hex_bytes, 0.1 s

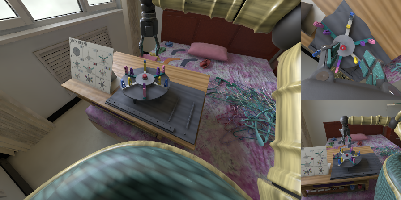R -5 254 577, 1 100 0, 100 -1 3, 70. Camera 525, 0 76 65, 100 0 0

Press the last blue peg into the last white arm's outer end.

done
